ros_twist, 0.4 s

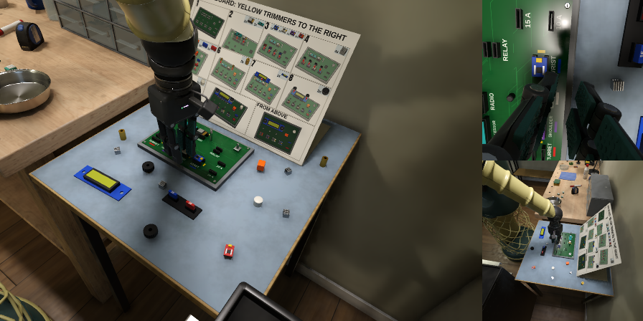R 703 -158 59, 1 0 -100, -100 -8 -1, 21. Base. Camera 474 -584 494, 50 52 -70, 77 -63 9

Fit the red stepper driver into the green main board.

twist: {linear: {x: -0.048, y: -0.270, z: 0.000}, angular: {x: -0.01, y: 0.00, z: -1.11}}
gripper: {position: 0.029}
cmd_vel: {linear: {x: 0.000, y: 0.000}, angular: {z: 0.000}}
